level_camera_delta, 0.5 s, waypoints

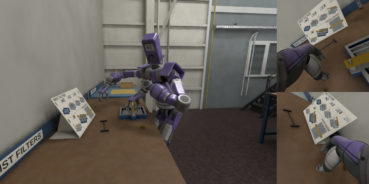R -348 348 1349, 1 100 0, -67 1 -75, 51, tips 15 14 125, 24 80 126, 6 80 126, -10 40 66. L -42 346 1030, -4 100 -1, 96 4 28, 52, tips 15 -14 124, 24 -80 126, 6 -80 125, -10 -40 66. Base. Camera 465, 0 19 98, 100 0 0

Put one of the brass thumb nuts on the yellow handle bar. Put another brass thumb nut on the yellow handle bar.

R314529568500545501501i500500500m500500500r500500500 L559532444499546496501t500501500i500500500m500500500r500500500 B500500500
